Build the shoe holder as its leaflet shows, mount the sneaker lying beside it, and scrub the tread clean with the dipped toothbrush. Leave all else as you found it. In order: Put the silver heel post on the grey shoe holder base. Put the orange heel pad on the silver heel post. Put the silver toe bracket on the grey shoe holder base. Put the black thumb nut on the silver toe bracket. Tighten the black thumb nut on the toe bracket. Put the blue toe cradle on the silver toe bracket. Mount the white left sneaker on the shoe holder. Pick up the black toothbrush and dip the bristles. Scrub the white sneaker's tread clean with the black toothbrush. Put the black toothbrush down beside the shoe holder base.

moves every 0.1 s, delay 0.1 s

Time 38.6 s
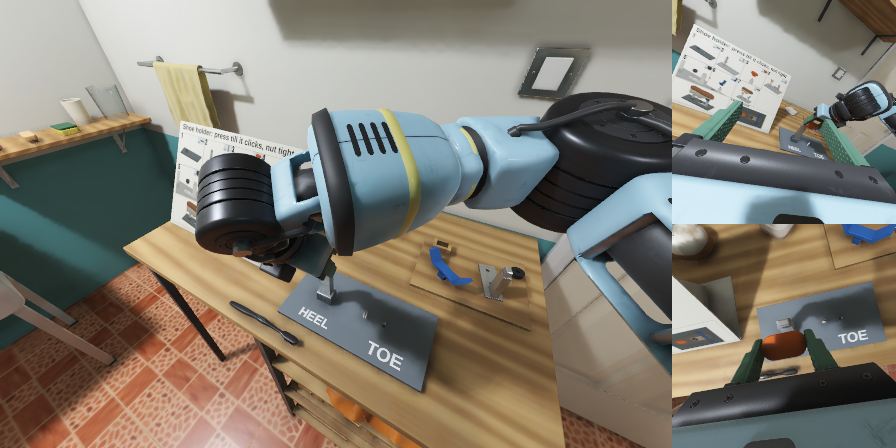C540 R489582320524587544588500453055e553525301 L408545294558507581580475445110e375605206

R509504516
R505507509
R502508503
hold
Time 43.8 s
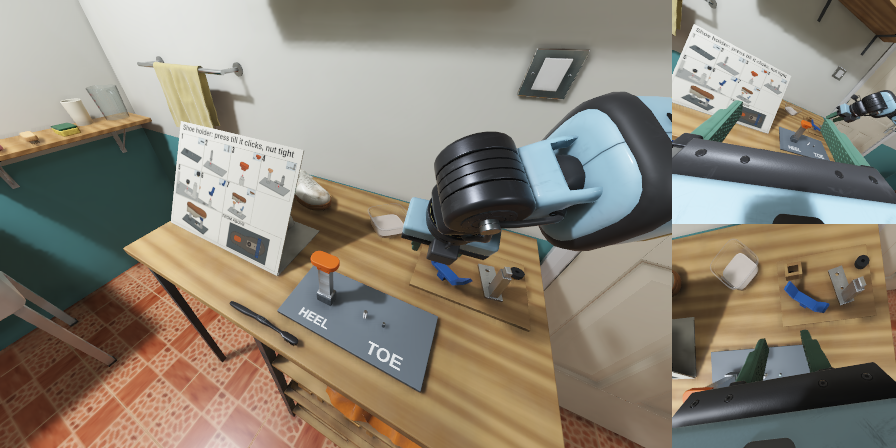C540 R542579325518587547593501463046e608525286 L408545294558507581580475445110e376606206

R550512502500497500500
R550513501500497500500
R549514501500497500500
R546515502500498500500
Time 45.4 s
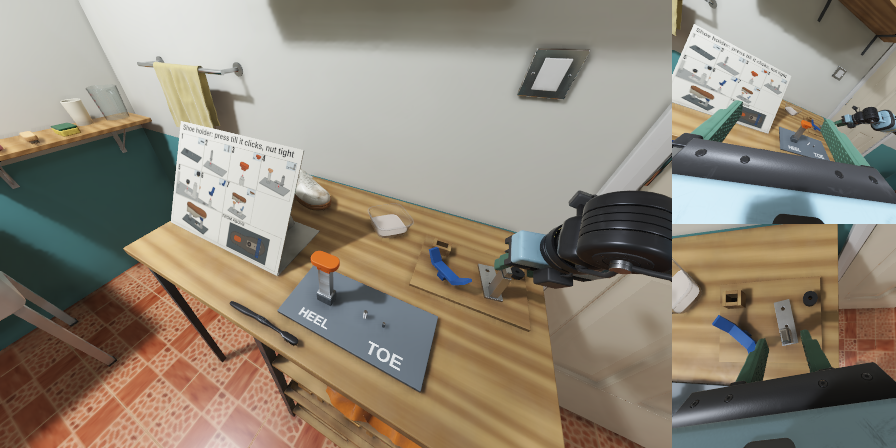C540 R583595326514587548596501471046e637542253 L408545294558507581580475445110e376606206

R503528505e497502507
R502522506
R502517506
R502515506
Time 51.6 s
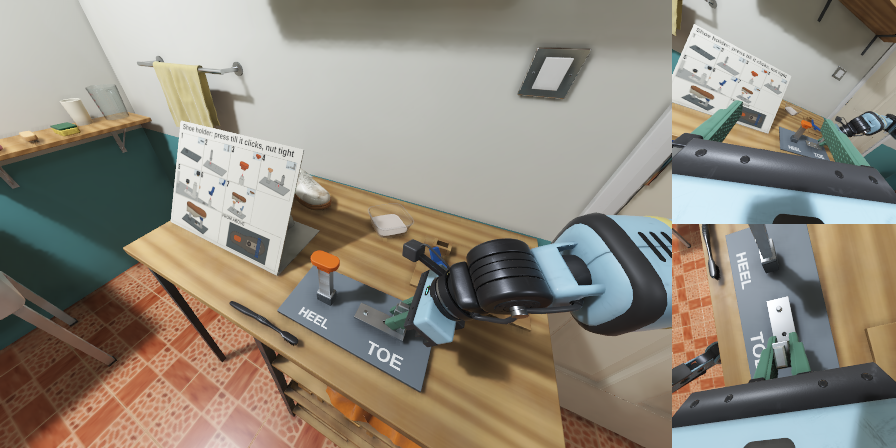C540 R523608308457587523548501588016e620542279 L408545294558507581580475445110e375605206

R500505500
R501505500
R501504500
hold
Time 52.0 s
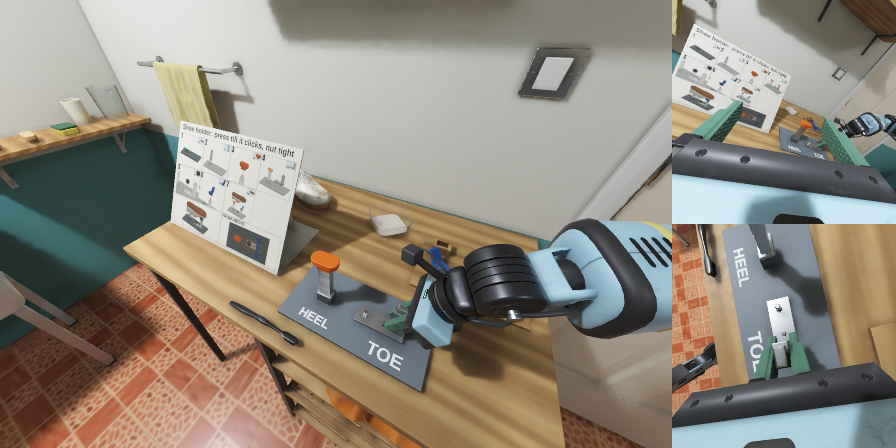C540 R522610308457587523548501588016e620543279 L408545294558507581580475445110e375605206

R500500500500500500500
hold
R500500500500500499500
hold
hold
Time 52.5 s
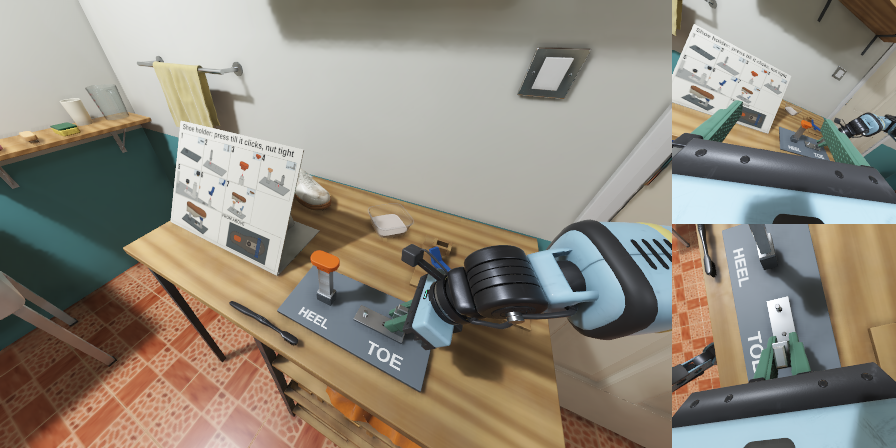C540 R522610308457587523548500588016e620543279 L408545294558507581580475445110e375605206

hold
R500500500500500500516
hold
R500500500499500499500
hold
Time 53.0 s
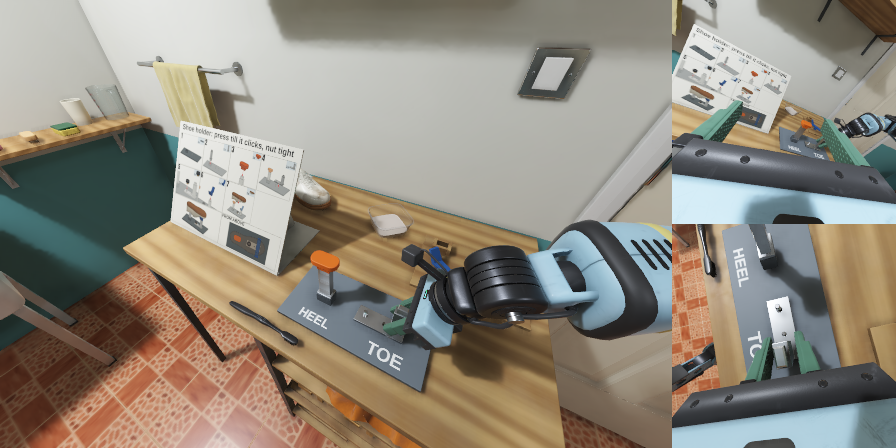C540 R522610308457587523548500588032e620543279 L408545294558507581580475445110e375605206

R500500500500500500500
R501494499
R502486498
R504474498
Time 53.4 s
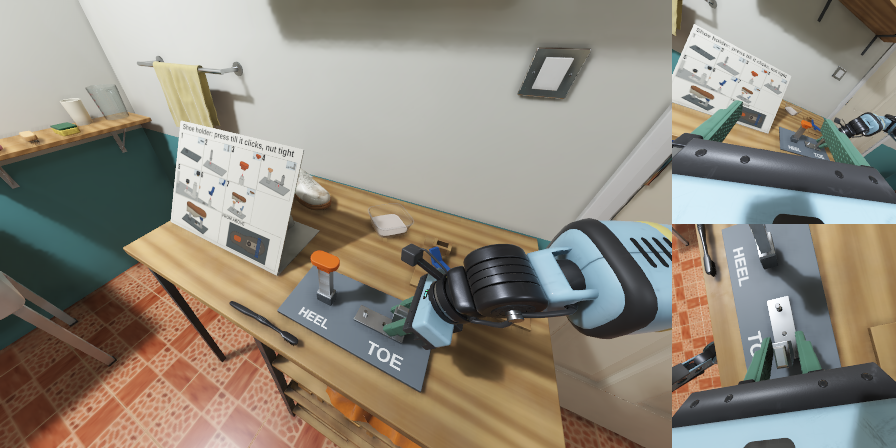C540 R523609307457587523548500588032e620543279 L408545294558507581580475445110e375605206

R506465497500500500518
R513461499500496499500
R520465501499491497500e514483481
R528478507498485495500
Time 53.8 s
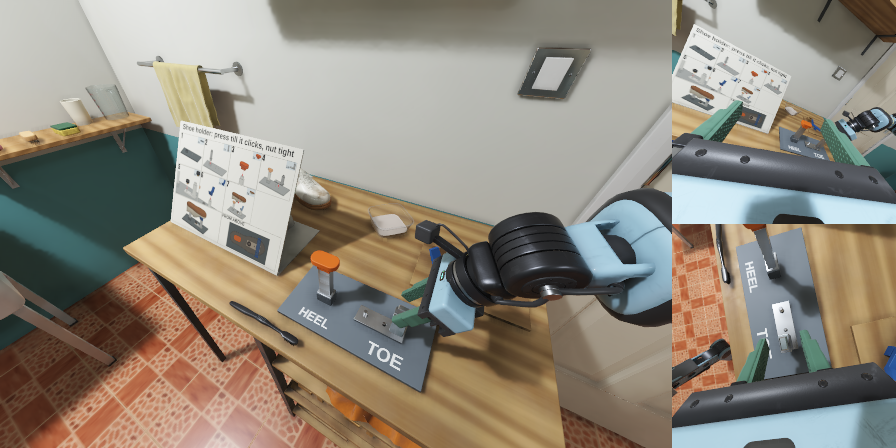C540 R526595307457588522546500589050e624537274 L408545294558507581580475445110e376605206

R535492513498479494500
R540501516498475493500
R544504518499472492500
R546505520500471491500
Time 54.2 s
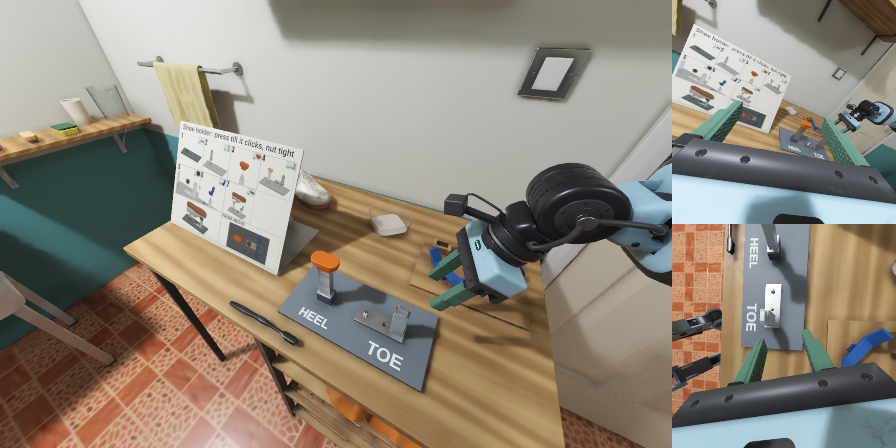C540 R541590311461592507518500598050e629536267 L408545294558507581580475445110e375606206

R548505521501470490500e498498502
R548505521502470490500
R548505521503471490500
R549505522504471490500
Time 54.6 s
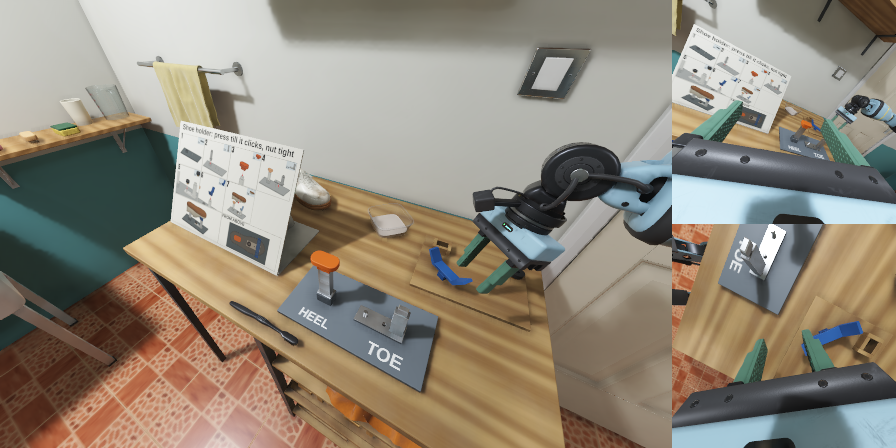C540 R561592320473596493475500597050e629537267 L408545294558507581580475445110e376606206

R549504523505470491500
R548505523506470491500
R548505524507470492500e499499501
R546504523508472493500e500497500
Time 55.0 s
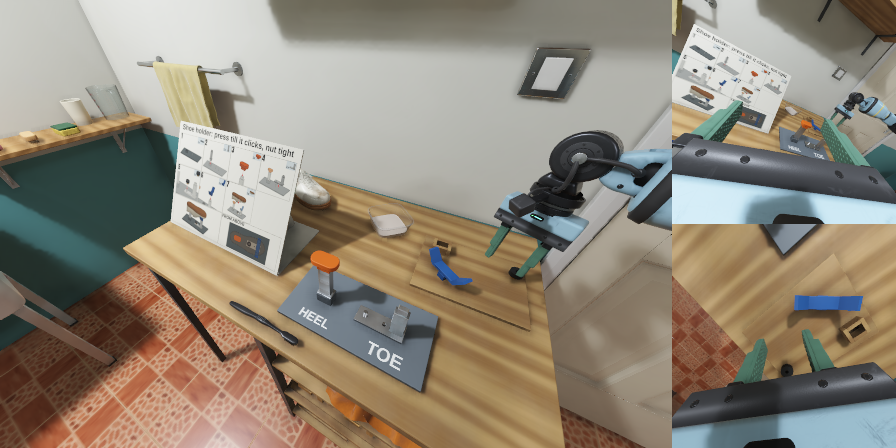C540 R582594329488599490436500577050e628538268 L408545294558507581580475445110e376606206

R542503521508475494500
R534503518506479495500
R524503513504485496500
R514502508503491497500
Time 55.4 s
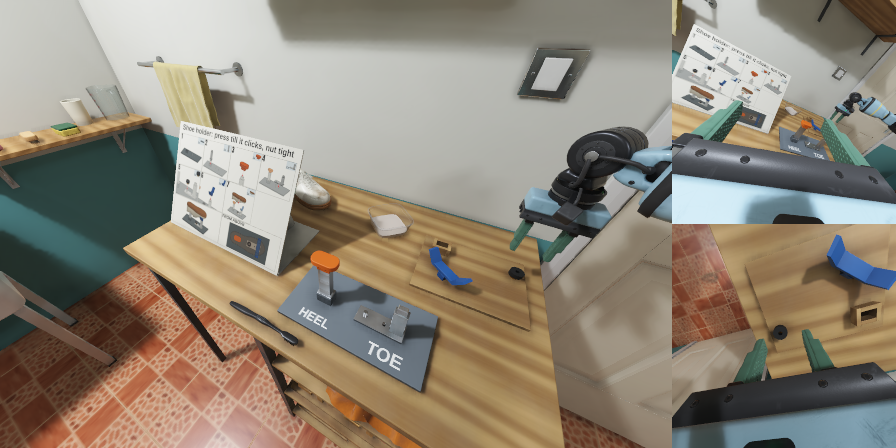C540 R600595338498600497412500548050e629538268 L408545294558507581580475445110e376606206

hold
R501500501
hold
hold
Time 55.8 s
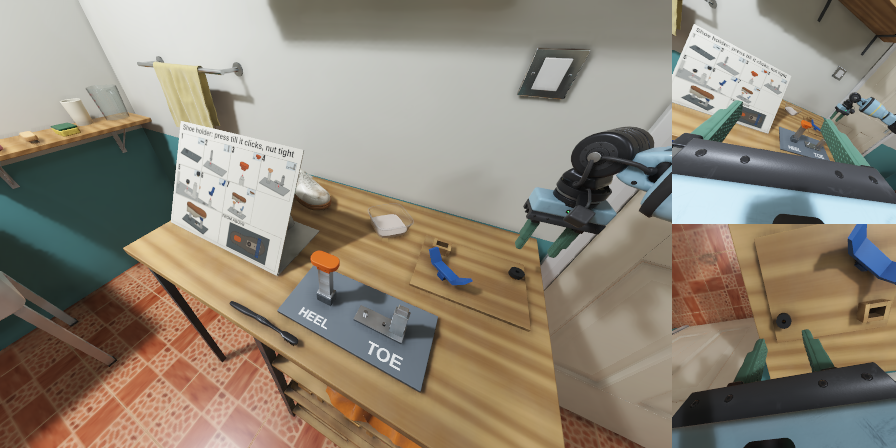C540 R603596340500600499409501540050e629538268 L408545294558507581580475445110e376606206

hold
R500506500
R500513500
R500523499501499500500
R500529499
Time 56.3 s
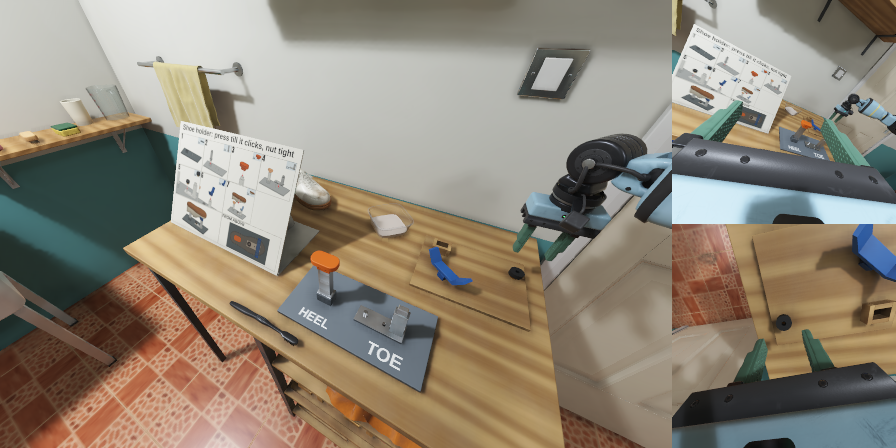C540 R603599340501600500408501540050e629539268 L408545294558507581580475445110e376606206

R500529499
R500524499
R500519499
R500516500
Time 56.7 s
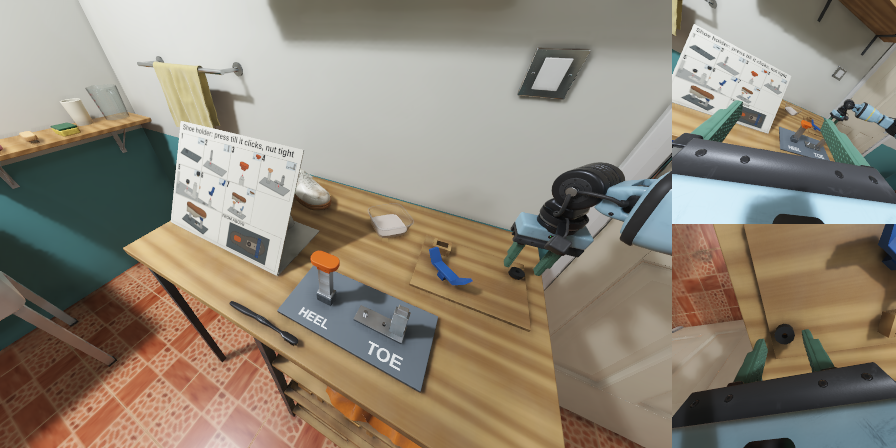C540 R603611340501600500408500540050e629543268 L408545294558507581580475445110e376606206

R500514500
R500511500
R500507500
hold
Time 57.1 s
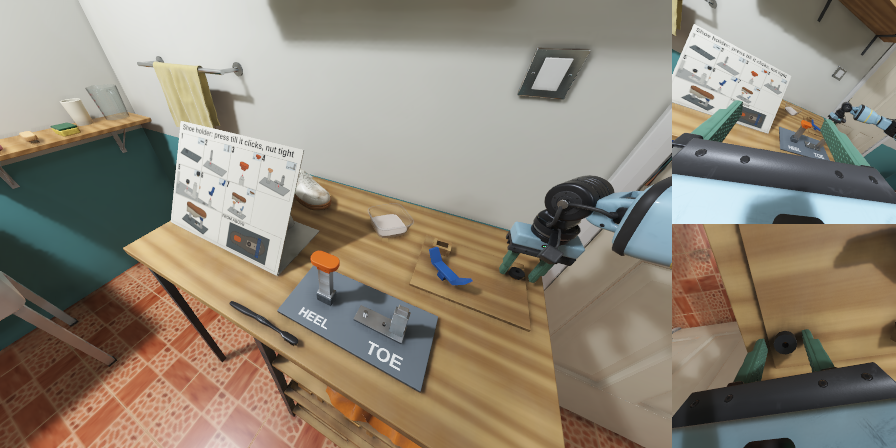C540 R603617339500600500408500540050e629545268 L408545294558507581580475445110e376606206

hold
R500499500500500500460
R500499500500500500460
R500500500500500500460
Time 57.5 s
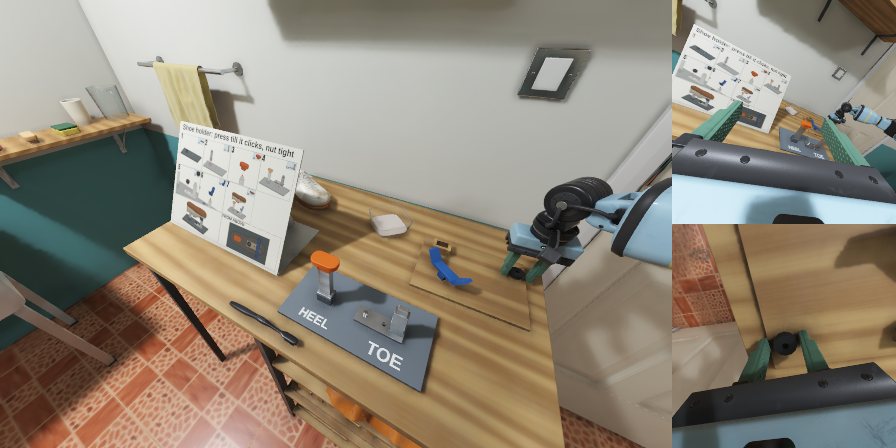C540 R603617340500600500408500540034e629546268 L408545294558507581580475445110e376606206

hold
hold
hold
R500492500
R499484500
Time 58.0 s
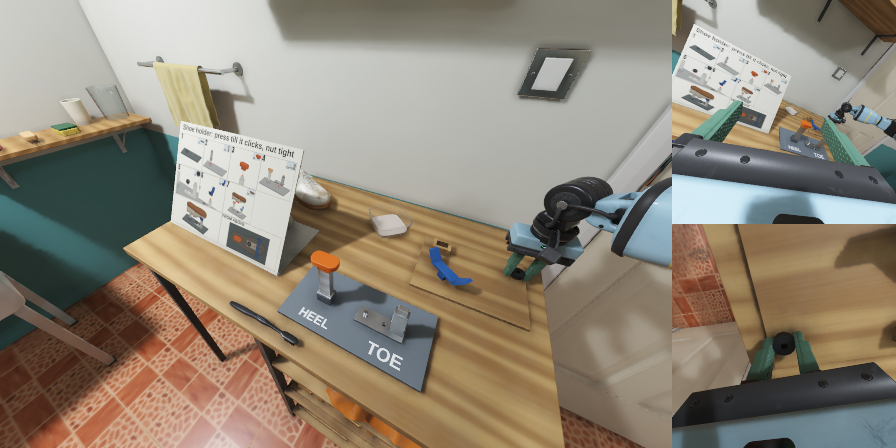C540 R603617339500600500408500539028e629545268 L408545294558507581580475445110e376606206

R491479502500497500500e498491503
R481480503500493500500e495489506
R465486505500487500500
R454494506500483500500
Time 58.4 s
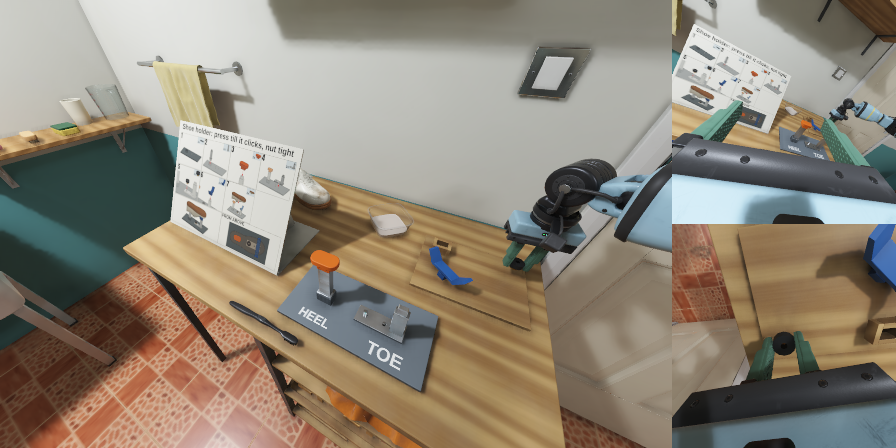C540 R598608341500600501406500533028e628542269 L408545294558507581580475445110e375606206

R448499504500481500500
R447498501500481500500
R447498497500481500500e481495519
R448498495500481500500e480495519
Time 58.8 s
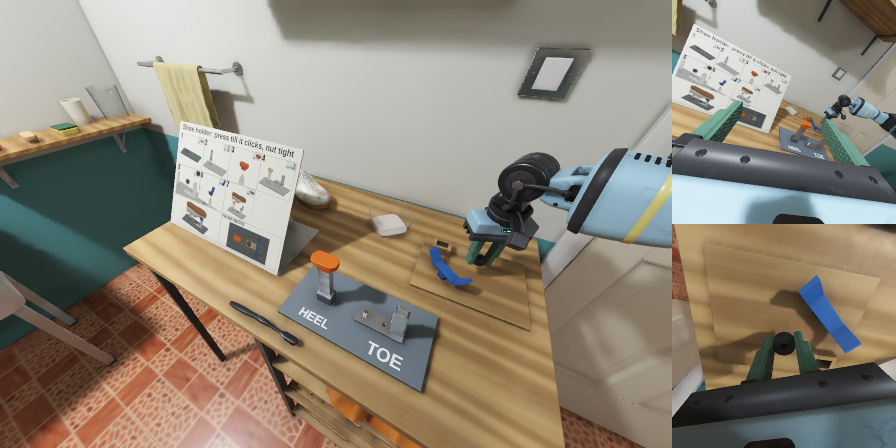C540 R575607342500600500400500505028e621541278 L408545294558507581580475445110e376606206

R448498491500481500500e479495518
R449499487500481500500e478497518
R450498485500481501500e479497516
R451500481500481500500e479499515
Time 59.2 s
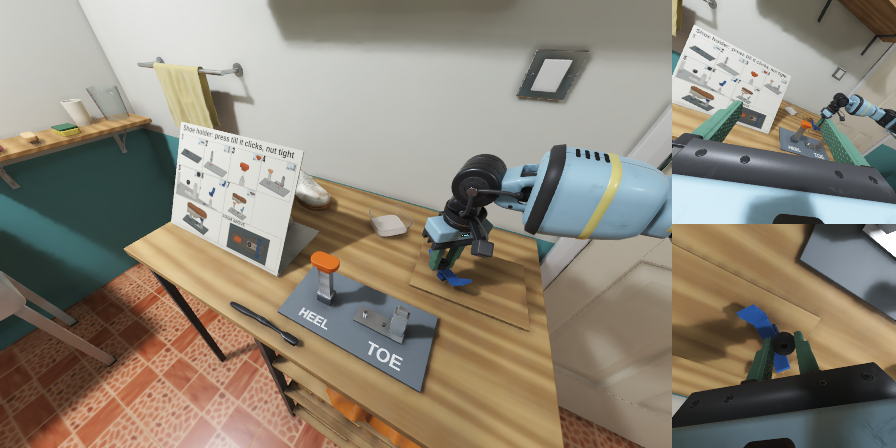C540 R553607338500600500403500476028e612539286 L408545294558507581580475445110e376606206

R452497479500482500500e477497515
R452498477500482500500e477498514
R454499474500483501500e477499513
R456499472500484501500e474498513
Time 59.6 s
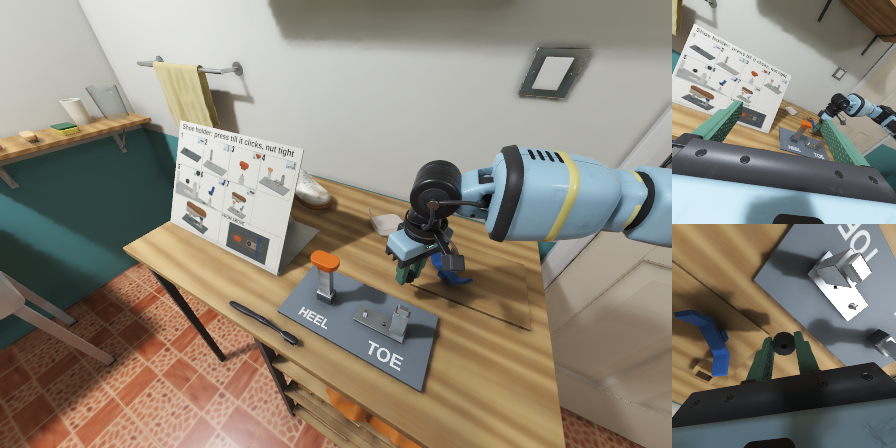C540 R532605328500600501413500450028e602538293 L408545294558507581580475445110e375605206

R459499472500485500500e473496512
R463499474500486500500
R471499479500489500500
R482500486499493500500
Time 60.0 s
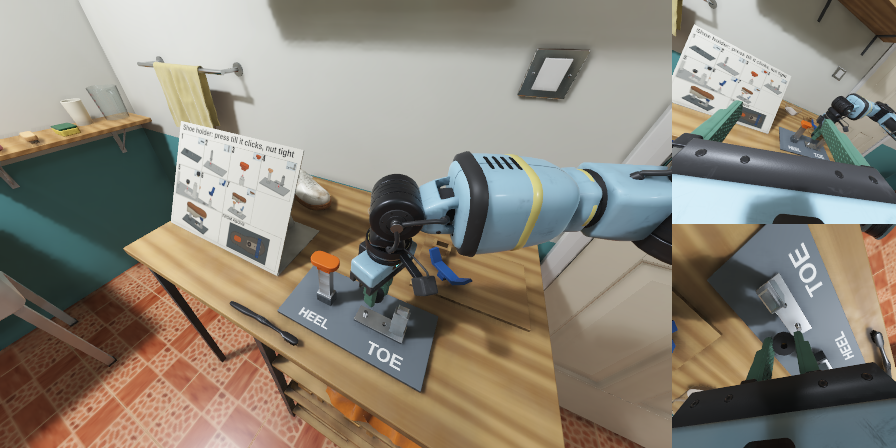C540 R515605317500600501426500433028e591537298 L408545294558507581580475445110e376606206

R491499493
R497500498500499500500
hold
hold
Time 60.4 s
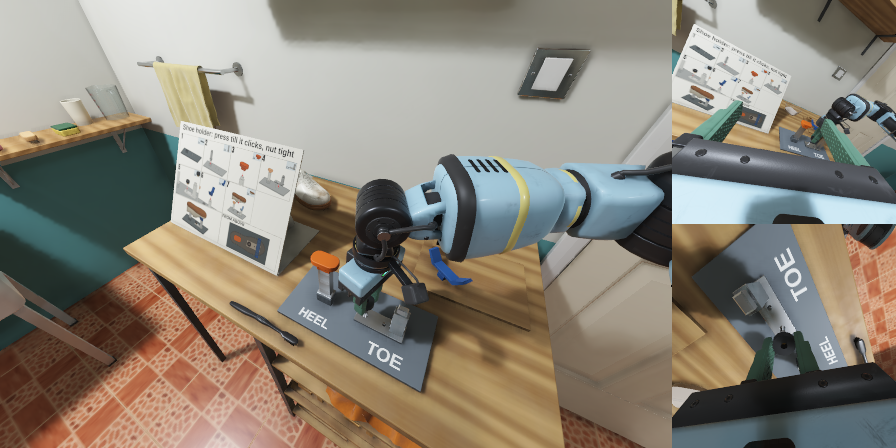C540 R511605314500600500429500429028e587537299 L408545294558507581580475445110e376606206

hold
R502505501500499500500
R502511501
R502513501
R501511501
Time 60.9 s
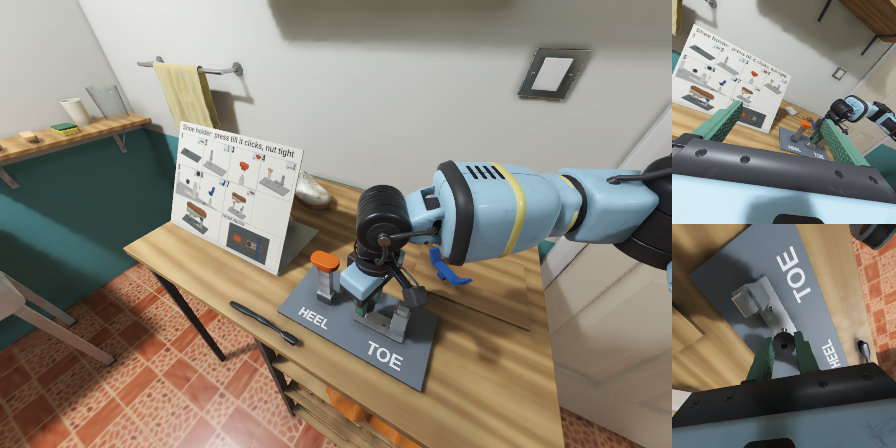C540 R512608314500600500430500429028e587538300 L408545294558507581580475445110e376606206

hold
R500502500
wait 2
R500501499
R500503499
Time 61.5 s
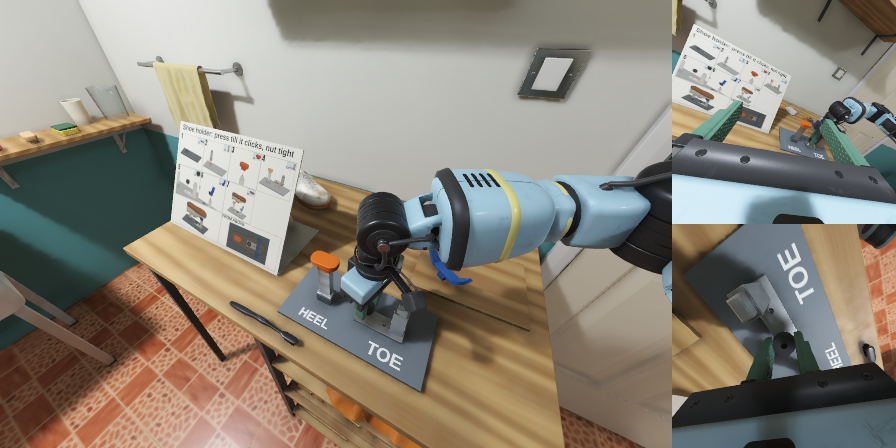C540 R512611314500600500430500429028e587540300 L408545294558507581580475445110e376606206

R500504500
R500500500
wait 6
R500502500
R500503500
R500504501
hold
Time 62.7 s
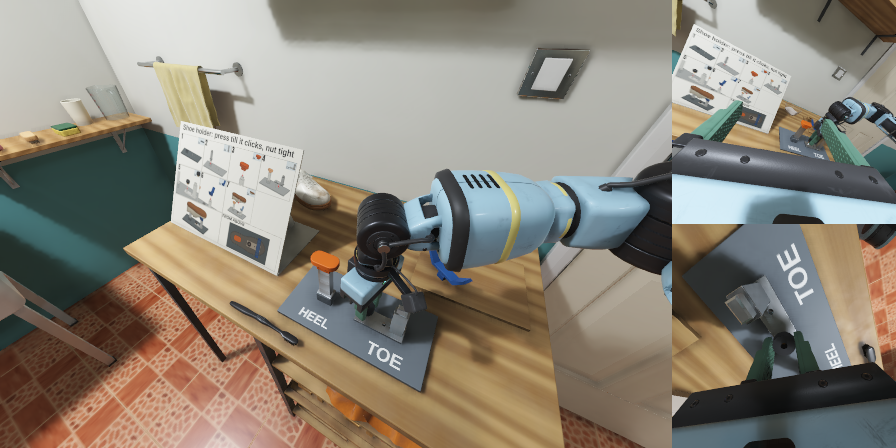C540 R512611314500600500430500429028e587540300 L408545294558507581580475445110e376606206

R500504500
R500504501
hold
R501504500
hold
R500503499
R499503500
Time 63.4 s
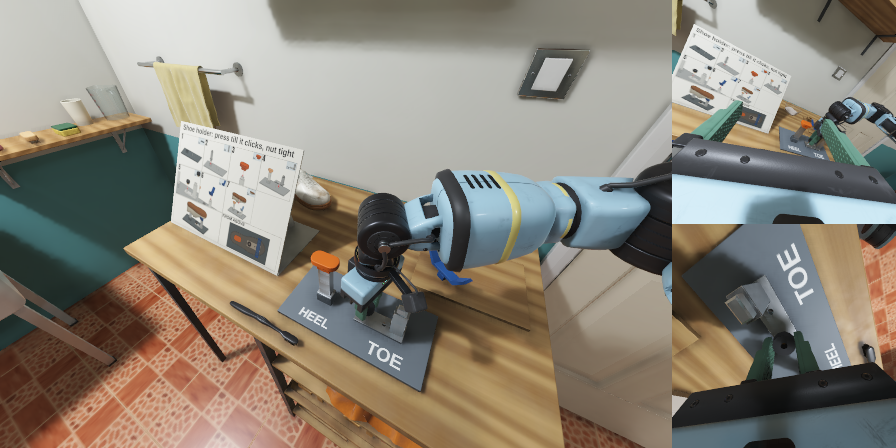C540 R512611314499600501430500429028e587540300 L408545294558507581580475445110e376606206

R499504500
hold
R499503501
hold
